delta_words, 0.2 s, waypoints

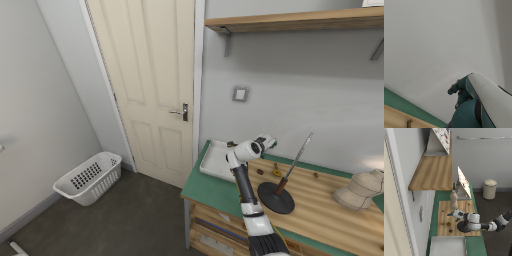R 380 417 506, 62 75 23, 47 -59 66, 52, tips 15 1 126, 15 92 127, 6 43 73, -10 41 65, -21 39 58. Base. Camera 612, 1 51 86, 100 -1 0

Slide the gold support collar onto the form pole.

R right 20 up 16 away 20 tipaway 10 cw 5 tipleft 8 open 5t500496498i500503498m500500501r500500501l500500501 B500500500
